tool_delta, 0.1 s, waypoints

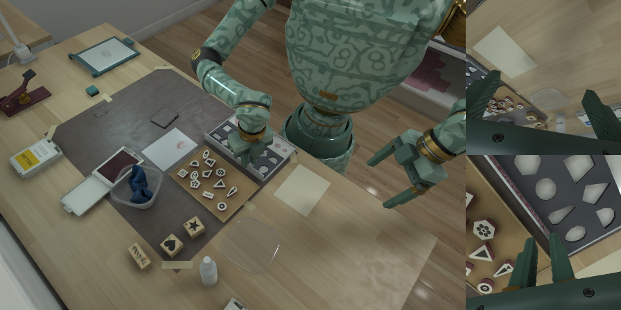R 59 700 508, 0 100 0, 90 0 44, 16. L 344 576 366, -41 91 -2, 5 0 -100, 100. Base. Camera 753, 2 80 60, 100 -2 0

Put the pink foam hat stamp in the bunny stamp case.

R488409502501499498500 L500500500 B500500500
